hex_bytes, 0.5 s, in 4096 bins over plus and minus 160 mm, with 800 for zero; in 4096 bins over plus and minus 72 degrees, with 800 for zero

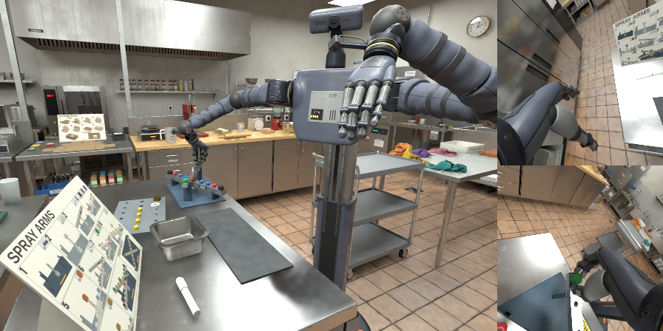R -268 363 1437, 0 100 0, 52 0 86, 20, tips 15 28 125, 24 64 125, 5 62 125, -10 42 56, -22 42 51. L 205 64 517, 0 100 0, 60 0 80, 96, tips 15 12 123, 21 -106 124, 4 -106 125, -13 -107 122, -28 -104 102. Base. Camera 1392, 0 26 97, 100 -1 0

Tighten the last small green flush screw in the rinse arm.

8108008048057FD271B4B8017DA8038028258028008368028027F68287F77F7826800800800800800800000800800800800800800800800800800800800800800800800800800
